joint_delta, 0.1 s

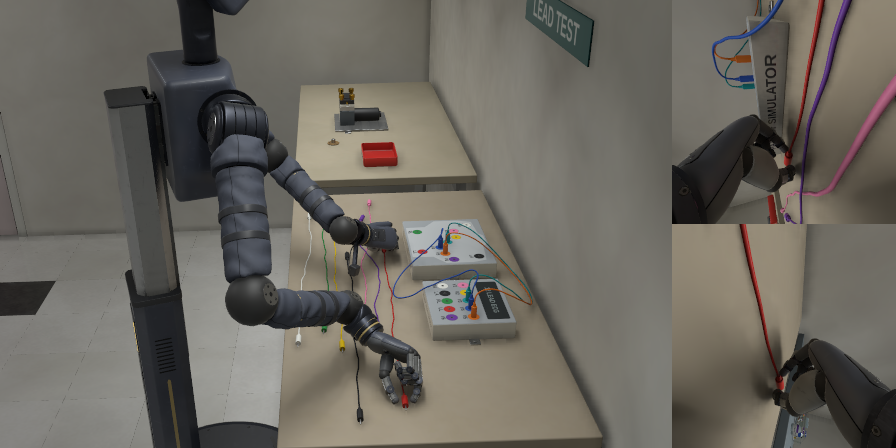R joints -15 44 -32 100 -32 -84 55, 314 -477 11, -22 -75 -63, 94 -33 6, 11, tips 13 29 124, 16 65 125, 6 44 74, -9 40 66, -21 39 60. L joints 37 17 -88 76 -21 -83 50, 530 144 11, 29 72 -63, -94 33 -5, 10, tips 13 -29 124, 15 -64 126, 7 -43 74, -10 -40 66, -21 -39 59. Torso joints 830. Base. Camera -218 -1632 1008, 29 85 -43, 94 -34 -2

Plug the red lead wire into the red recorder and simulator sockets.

R500500500499500501501496t502504501i500496500m500500500r500500500l499500499 L500500500498501503501495t502497501i500504500m500499499r500500500l500500500
